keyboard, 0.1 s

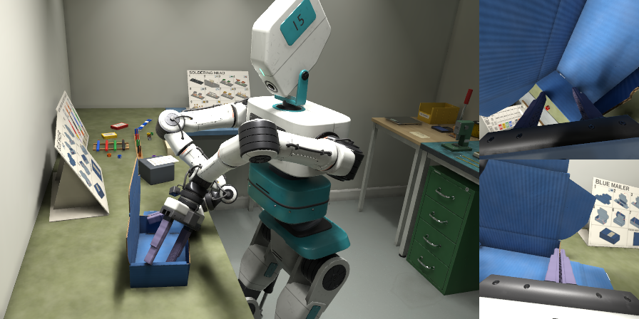R -239 688 1185, -93 32 -16, -17 -2 99, 2. L -172 681 945, -38 76 -52, 53 64 56, 69. Base. Camera 1564, 2 36 93, 100 -6 0

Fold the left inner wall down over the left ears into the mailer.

R> x2 L> d1 s1 i1 e3 x2
